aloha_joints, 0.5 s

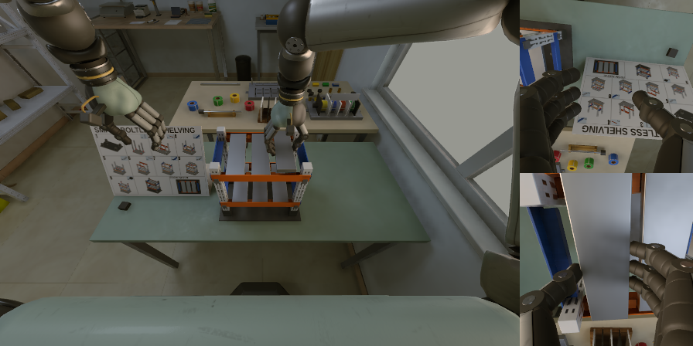R joints 126 15 -119 93 -70 37 74, 533 -73 1039, -7 2 -100, -1 100 2, 49, tips 0 -35 144, 23 32 146, 0 32 146, -23 32 146. L joints 151 43 -135 110 -79 38 54, 475 300 1120, 0 0 -100, -1 100 0, 59, tips 0 40 145, 23 -37 146, 0 -37 146, -23 -37 147. Torso joints 699. Base. Head 0 52. Camera 131 1 1418, 62 0 -79, 0 -100 0
[2.627, 0.755, -2.350, 1.920, -1.386, 0.670, 0.946, 0.47, 0.000, 0.040, 0.145, 0.023, -0.037, 0.146, 0.000, -0.037, 0.146, -0.023, -0.037, 0.147, 2.193, 0.267, -2.069, 1.622, -1.227, 0.645, 1.295, 0.39, 0.000, -0.035, 0.144, 0.023, 0.032, 0.146, 0.000, 0.032, 0.146, -0.023, 0.032, 0.146, 0.699, 0.000, 0.000, 0.000, -0.001, 0.901]

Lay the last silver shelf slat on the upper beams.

[2.627, 0.755, -2.350, 1.920, -1.386, 0.670, 0.946, 0.48, 0.000, 0.040, 0.145, 0.023, -0.037, 0.146, 0.000, -0.037, 0.146, -0.023, -0.037, 0.147, 2.176, 0.295, -2.053, 1.700, -1.196, 0.544, 1.355, 0.27, 0.000, -0.010, 0.137, 0.023, 0.017, 0.143, 0.000, 0.016, 0.142, -0.023, 0.017, 0.143, 0.699, 0.000, 0.000, 0.000, -0.002, 0.901]
